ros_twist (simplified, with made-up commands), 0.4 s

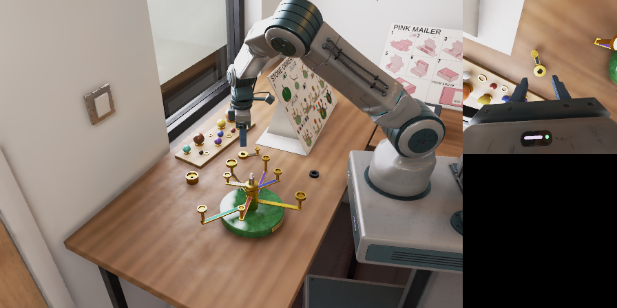R 501 -201 76, 0 0 -100, -20 98 0, 50. Base. Camera 338 831 758, 16 -80 -58, -98 -17 -3

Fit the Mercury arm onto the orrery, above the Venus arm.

twist: {linear: {x: -0.001, y: -0.001, z: -0.013}, angular: {x: 0.00, y: 0.00, z: 0.00}}
gripper: {position: 0.050}
cmd_vel: {linear: {x: 0.000, y: 0.000}, angular: {z: 0.000}}
